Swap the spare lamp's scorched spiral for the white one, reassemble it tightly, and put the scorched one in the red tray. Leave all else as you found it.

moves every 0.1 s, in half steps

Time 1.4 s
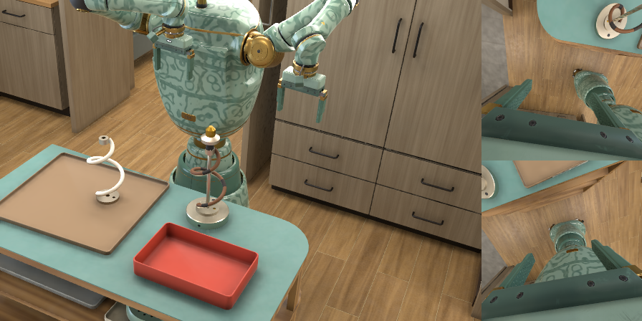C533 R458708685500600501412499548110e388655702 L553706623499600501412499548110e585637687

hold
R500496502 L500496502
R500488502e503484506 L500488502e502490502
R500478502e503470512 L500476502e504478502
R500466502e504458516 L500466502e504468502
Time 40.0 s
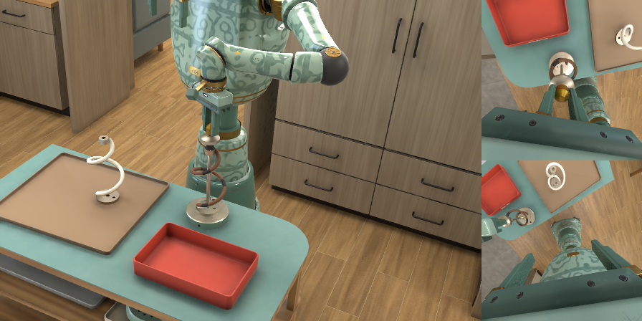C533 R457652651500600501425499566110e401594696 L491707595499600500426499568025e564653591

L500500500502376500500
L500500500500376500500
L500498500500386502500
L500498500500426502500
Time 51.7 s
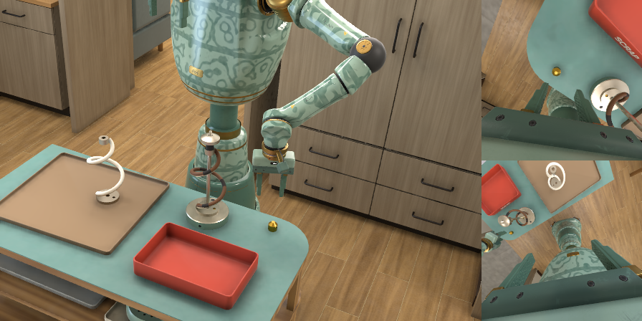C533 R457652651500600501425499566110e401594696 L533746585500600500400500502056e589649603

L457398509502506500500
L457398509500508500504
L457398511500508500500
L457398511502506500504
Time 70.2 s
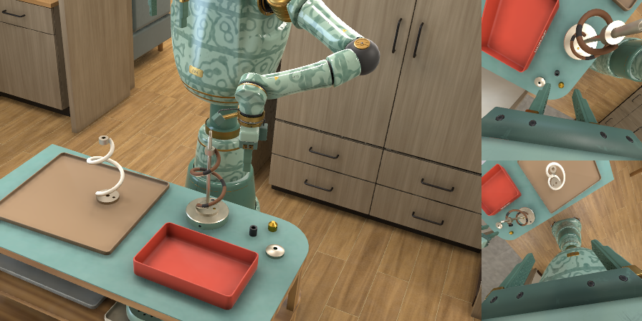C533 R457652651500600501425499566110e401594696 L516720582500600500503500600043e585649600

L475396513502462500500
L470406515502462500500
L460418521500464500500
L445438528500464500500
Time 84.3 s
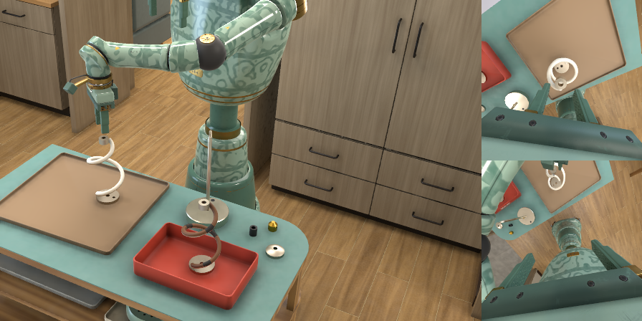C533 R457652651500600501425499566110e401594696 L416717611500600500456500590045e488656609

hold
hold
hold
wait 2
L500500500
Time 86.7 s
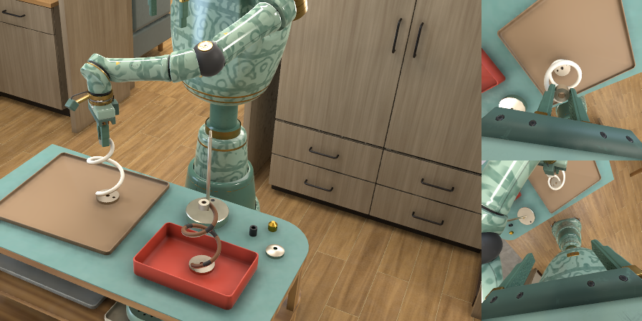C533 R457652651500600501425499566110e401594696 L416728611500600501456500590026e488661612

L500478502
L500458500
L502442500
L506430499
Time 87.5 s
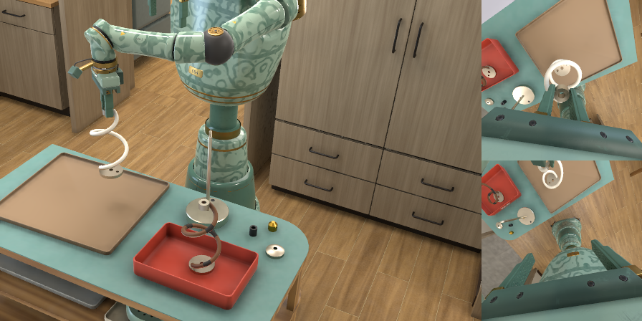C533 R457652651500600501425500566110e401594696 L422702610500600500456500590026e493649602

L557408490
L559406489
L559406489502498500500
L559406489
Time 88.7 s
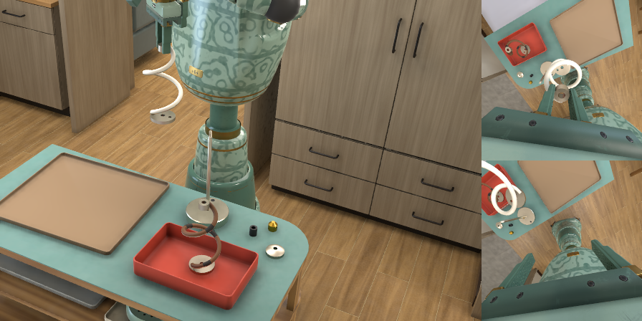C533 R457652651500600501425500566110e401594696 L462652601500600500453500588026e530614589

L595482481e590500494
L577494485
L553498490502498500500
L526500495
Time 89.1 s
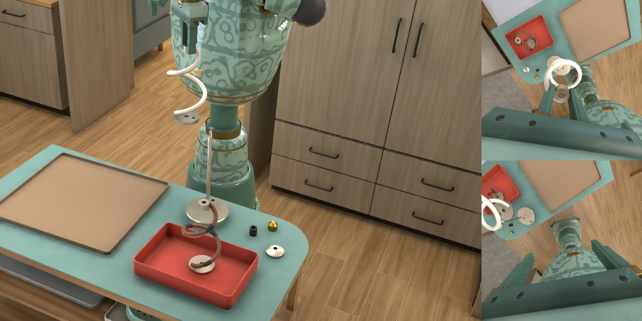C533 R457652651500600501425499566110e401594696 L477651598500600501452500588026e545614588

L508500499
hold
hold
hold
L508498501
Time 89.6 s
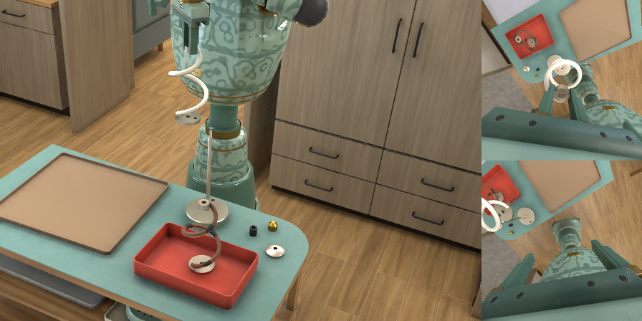C533 R457652651500600501425499566110e401594696 L477651598500600501452500587026e546615588

L518500500
L534502498
L548504497498500498500
L556504498
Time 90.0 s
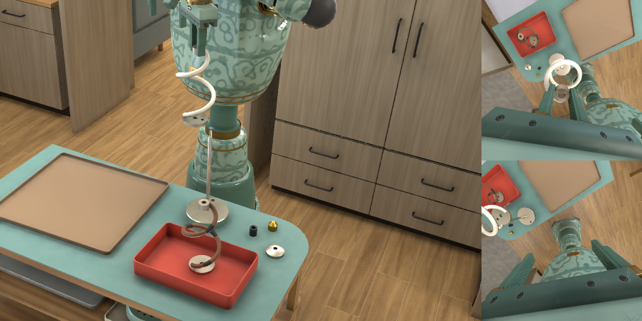C533 R457652651500600501425499566110e401594696 L483652598501600500452500587026e552616588

L556504498
L542510497
L526516497
L510514499
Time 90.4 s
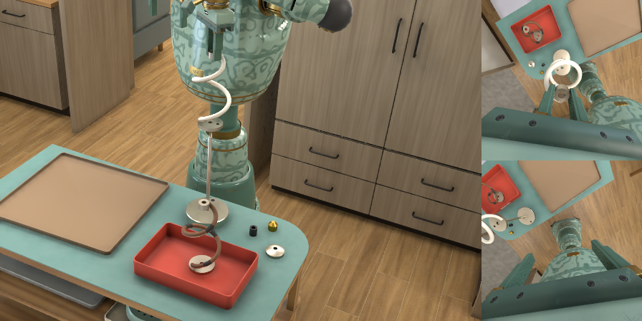C533 R457652651500600501425499566110e401594696 L492654597501600500452501588026e561618590

L502510502
hold
L500502502
hold
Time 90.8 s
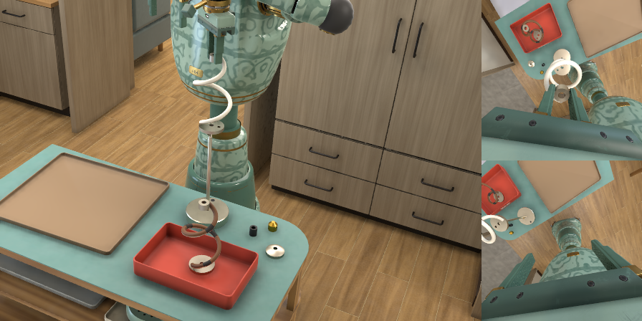C533 R457652651500600501425499566110e401594696 L492656597501600500452501588026e562619589

hold
L500498500
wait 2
L500500500
L500502498
L498506496
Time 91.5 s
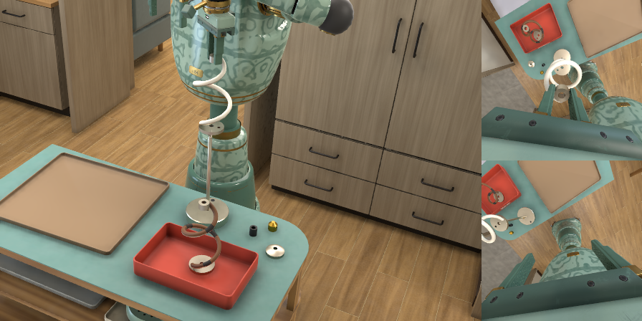C533 R457652651500600501425499566110e401594696 L492656596501600500452501588026e562619589

L498512496
L500520498
L502528500
L502538502
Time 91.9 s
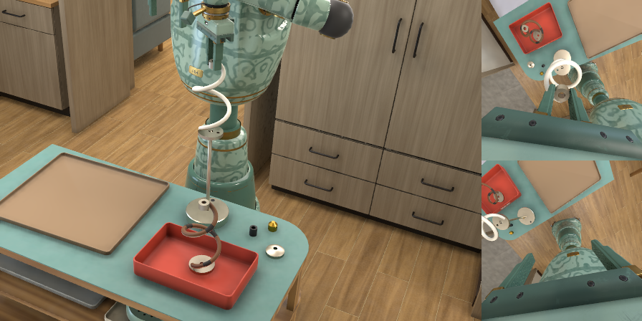C533 R457652651500600501425499566110e401594696 L492660596501600500452501587026e562622589

L500548502
L500558500
L500566500
L500566502
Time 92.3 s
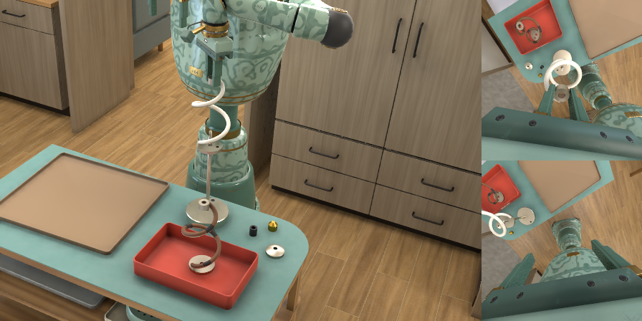C533 R457652651500600501425499566110e401594696 L492672596501600500452501588026e563628588

L502560502
L502544502
L500528502
L500512502
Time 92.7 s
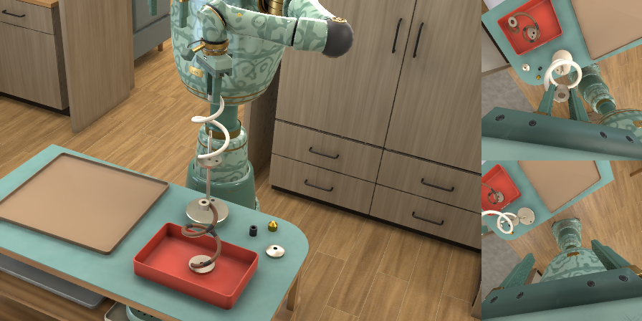C533 R457652651500600501425499566110e401594696 L492682596501600500451501587026e564633588

hold
L500498500
hold
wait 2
L500508502
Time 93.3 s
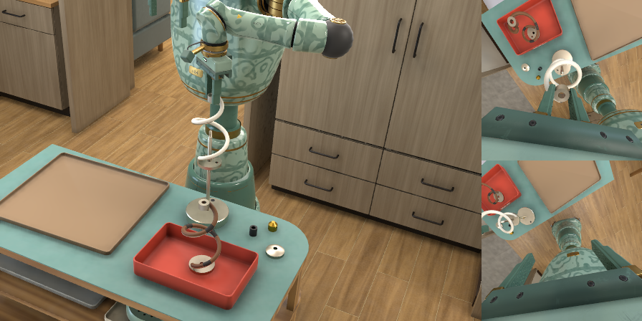C533 R457652651500600501425499566110e401594696 L492683596501600500451501587026e564633588

L500520500
L500540500
L500556498500498498500
L498566498
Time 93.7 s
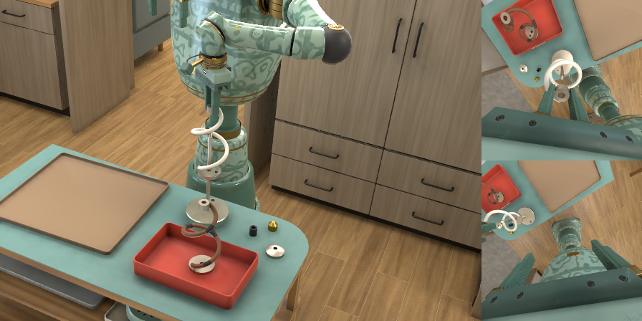C533 R457652651500600501425499566110e401594696 L492693595502600500451501587026e563637588

L498564498
L500556500502500500500e498534502
L502548500
L500540500500498500500
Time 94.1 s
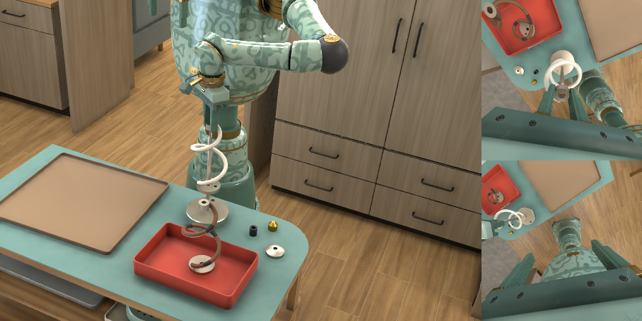C533 R457652651500600501425499566110e401594696 L492704595502600501451500587026e563644589

L500532500
L500530502
L500530502
L500532502
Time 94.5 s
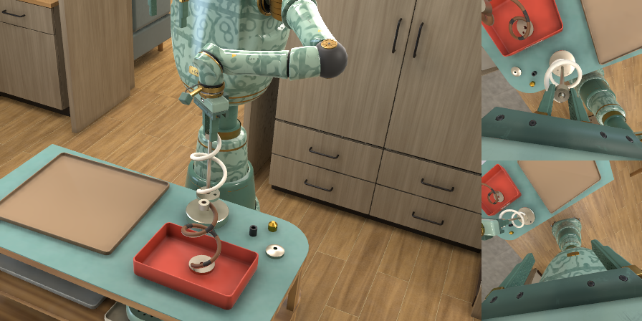C533 R457652651500600501425499566110e401594696 L491711595502600501450501587026e562647589

L502534500
L502534500
L500532502
L500528502
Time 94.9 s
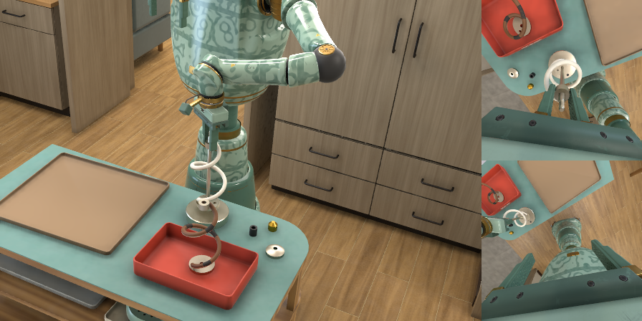C533 R457652651500600501425499566110e401594696 L491719595502600501450500587026e562650589

L500522500
L500518500
L500514502
L500510502
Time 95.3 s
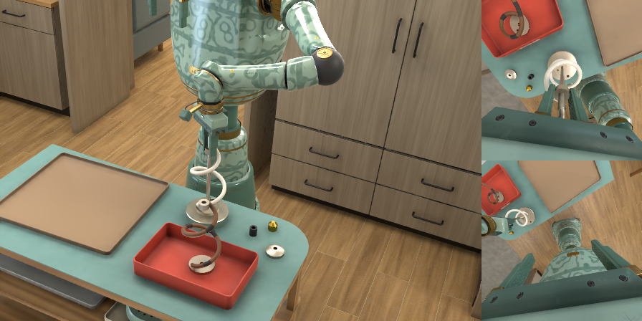C533 R457652651500600501425499566110e401594696 L491723595502600501450500586026e561652590

L500506500
hold
hold
hold
L502500502500500500519
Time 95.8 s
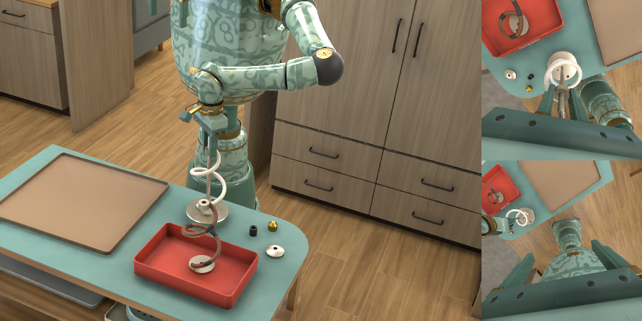C533 R457652651500600501425499566110e401594696 L491723595502600501450500587026e561653590

hold
hold
L500500500
L500494500
L500486500
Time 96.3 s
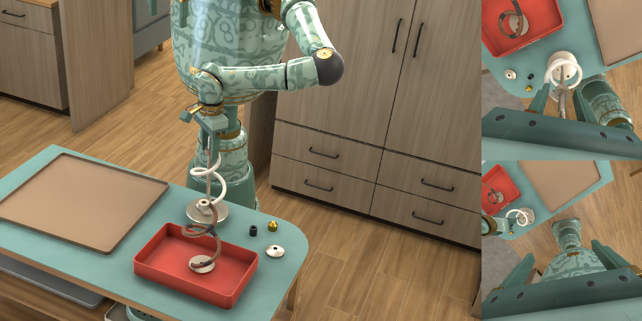C533 R457652651500600501425499566110e401594696 L492723595502600501450500587045e561653590

L500468500
L500450502
L500434502
L498428500
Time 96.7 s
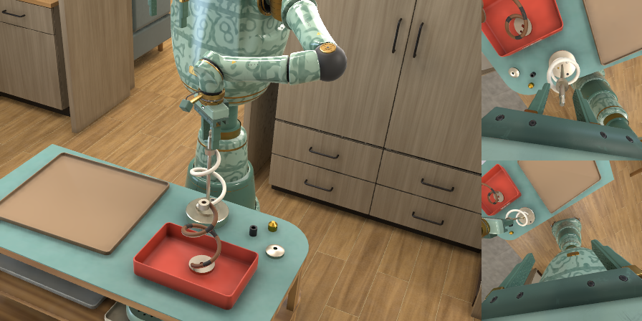C533 R457652651500600501425499566110e401594696 L492714595502600501450500587045e562648589

L500428500
L502430500500502500500
L515438494500506500500
L532452484500512500500
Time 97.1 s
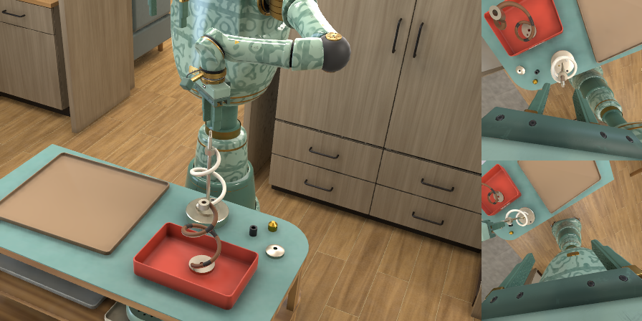C533 R457652651500600501425499566110e401594696 L493699594501600500452500587045e564642589

L553472472500522500496
L570494464500530500500
L576516461500534500500
L569538466500536500500
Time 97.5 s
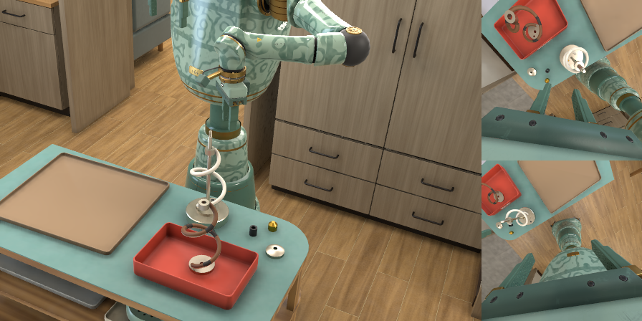C533 R457652651500600501425499566110e401594696 L506697588501600500469500595041e577640594

L555560472498538500500
L542580479498540500500
L532596484500540500500
L527604487500538500500
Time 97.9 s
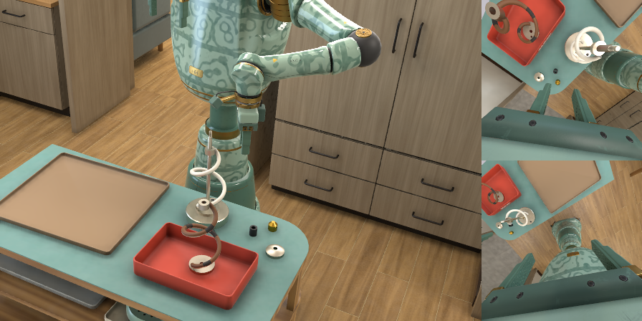C533 R457652651500600501425499566110e401594696 L515713582500600500497500600041e584643598

L525606487498538500500
L523608487498540500500
L523608489500540500500
L523608489500540500500
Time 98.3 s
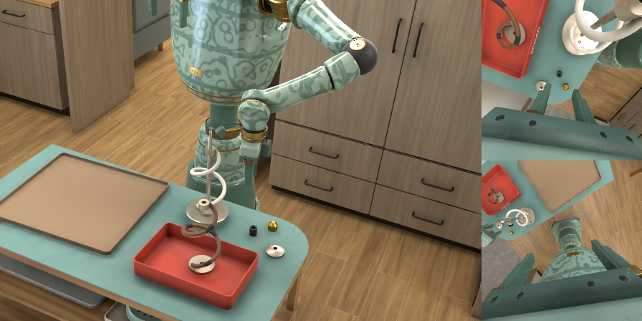C533 R457652651500600501425499566110e401594696 L520736580500600500525500597041e582649598

L521604490498536500500
L519598492498532500500
L513586494500524500500
L508572497500516500500e473530495
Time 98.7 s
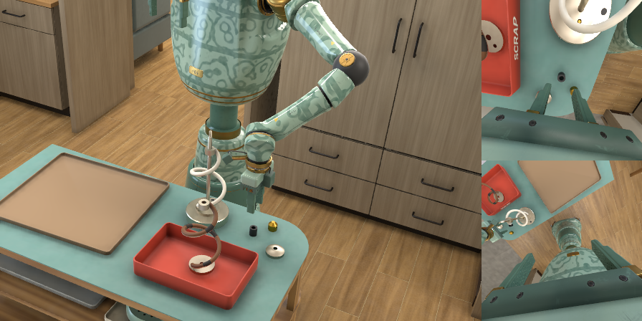C533 R457652651500600501425499566110e401594696 L524756578501600500546500589041e578658598

L502554500
L500534498
L500518502
L498506502
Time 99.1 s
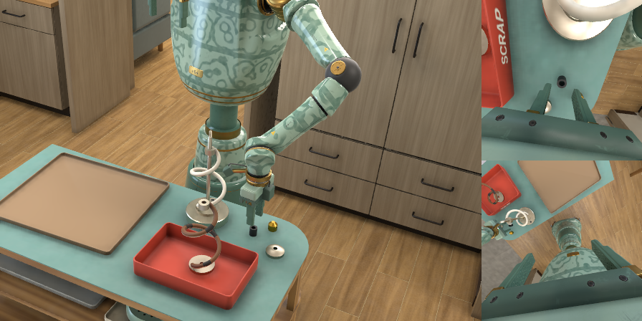C533 R457652651500600501425499566110e401594696 L524765577500600500548500588041e575661598

hold
L500500500
hold
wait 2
L500510500
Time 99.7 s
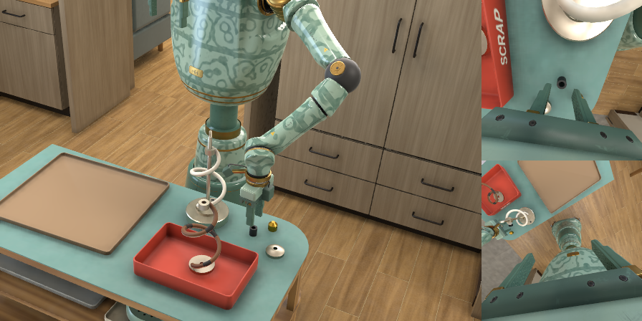C533 R457652651500600501425499566110e401594696 L524765577500600500548500588041e574662598

L500522500
L500532500
L500538500
L500538500
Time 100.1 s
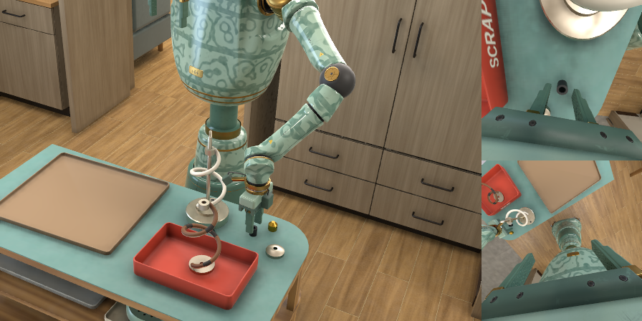C533 R457652651500600501425499566110e401594696 L524773577500600500548500588041e572665598

L500534502
L500524502
L498514502
L500506500
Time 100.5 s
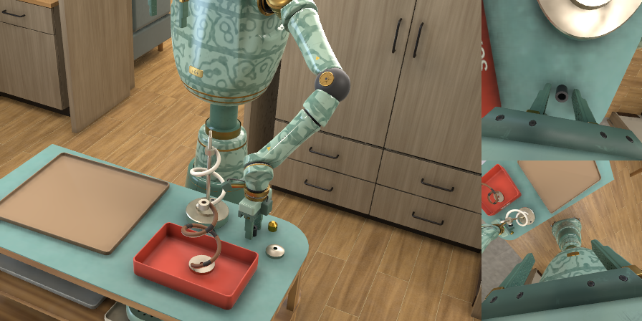C533 R457652651500600501425499566110e401594696 L524777577500600500548500588041e569669598

L500502500
hold
hold
L500500502498500500472
hold
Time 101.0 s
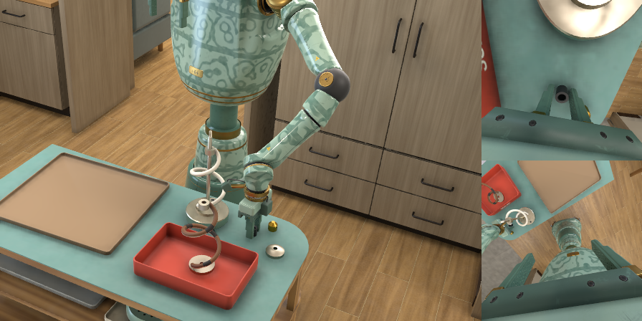C533 R457652651500600501425499566110e401594696 L524778577500600499548501588020e569669599

hold
L500498500
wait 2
L500500500500500500490
L500498500
L500490502
L500478502
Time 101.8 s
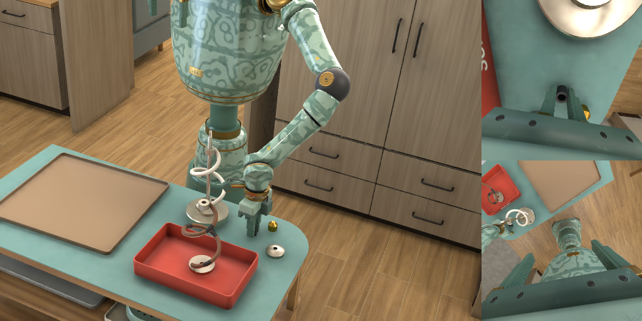C533 R457652651500600501425499566110e401594696 L524777577500600499548501588020e569669598

L500458500
L500440500502498500500
L496426502502492500500
L492416505500482500500
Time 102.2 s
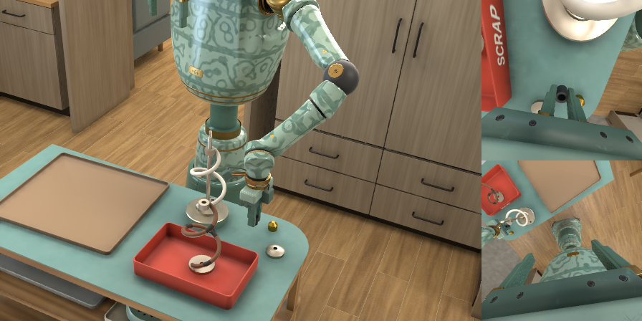C533 R457652651500600501425499566110e401594696 L524766577500600500546500589020e574662598

L485406506500470500500
L481400508500460500500
L479394510500452502500
L479392510502448502500
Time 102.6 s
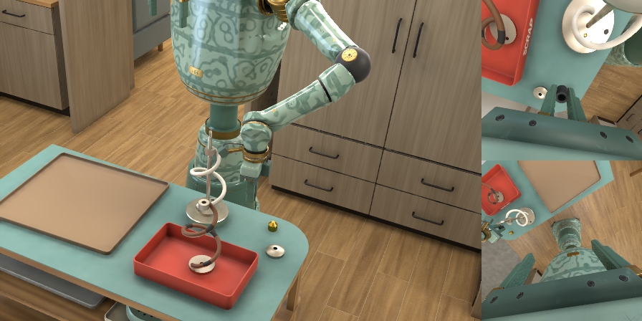C533 R457652651500600501425499566110e401594696 L521745579500600499521501598020e580653598

L477390511502448500500
L475390511502448500500
L475390511500446500500
L475392511500446500500
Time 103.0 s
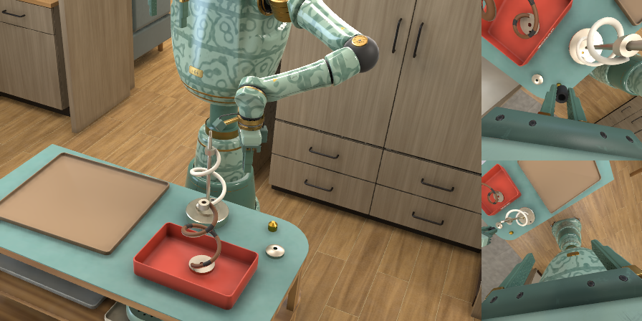C533 R457652651500600501425499566110e401594696 L516722581500600499484501599020e584646598

L471398513502446500500
L466404516502446500500e482476486
L452420521502446500500
L439440527500448500500
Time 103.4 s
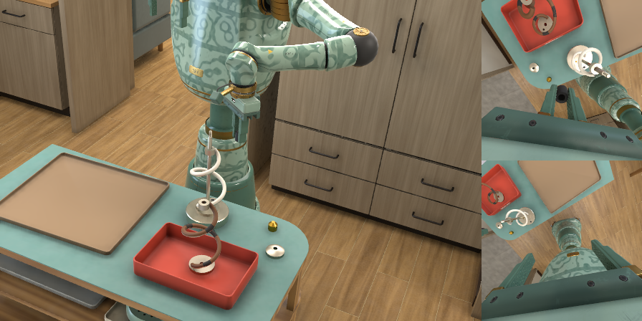C533 R457652651500600501425499566110e401594696 L509702584500600499448501586020e580641596

L423464533500448500500
L415482536500450502500
L429492532500460502500
L450498524500474502500
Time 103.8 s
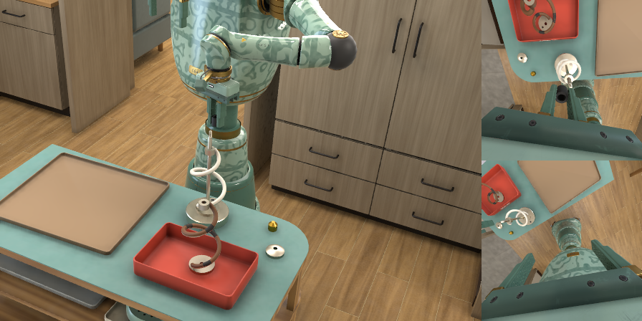C533 R457652651500600501425499566110e401594696 L493697591501600499423501564020e566641589

L475498513500486502500
hold
hold
hold
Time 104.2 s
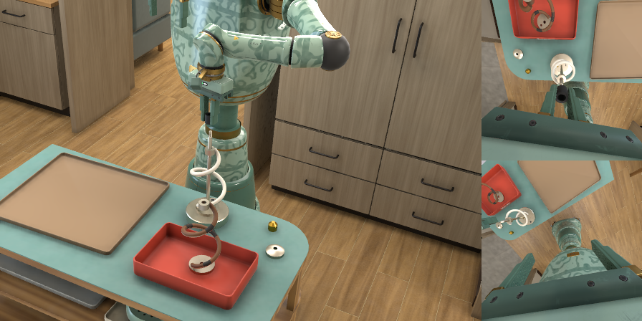C533 R457652651500600501425499566110e401594696 L490697593500600499419500559020e563642588

hold
L505512509502500500500
L508524517
L508528515502500500500
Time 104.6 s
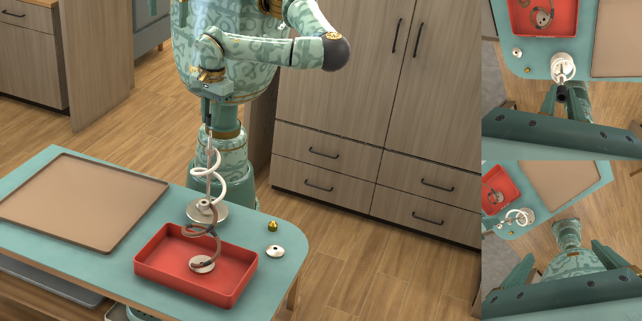C533 R457652651500600501425499566110e401594696 L491700594500600500419500559020e564643589

L505526508
L502528502
L500528500
L500528500
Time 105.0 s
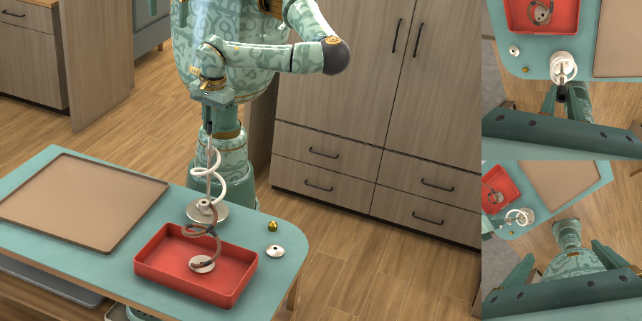C533 R457652651500600501425499566110e401594696 L492706595500600501419500559020e564645589

L500526502
L500526502
L500526500
L500528502
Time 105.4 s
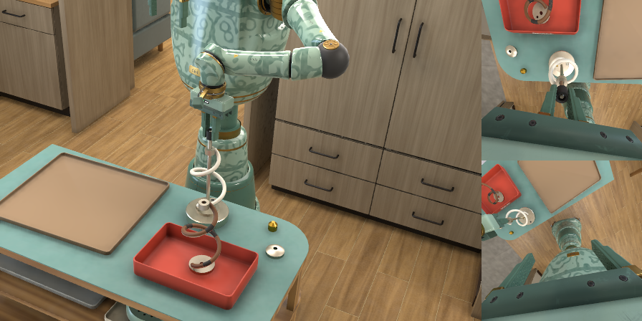C533 R457652651500600501425499566110e401594696 L491711595500600501419500559020e563648589

L500528502
L502526502
L502522502
L500516502
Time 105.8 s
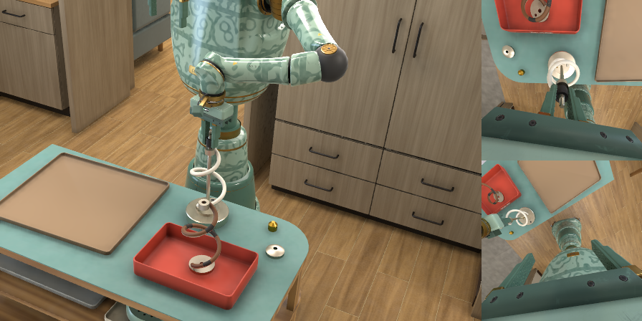C533 R457652651500600501425499566110e401594696 L491717595500600501419500558020e563650590

L500510502
hold
L502502502
hold
hold
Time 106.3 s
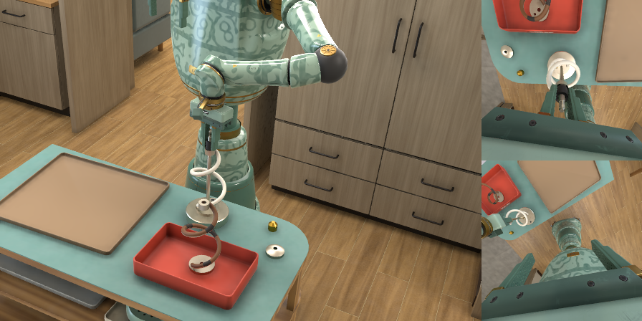C533 R457652651500600501425499566110e401594696 L491718595500600501419500559020e563651590

hold
L500500502500500500520
hold
hold
hold
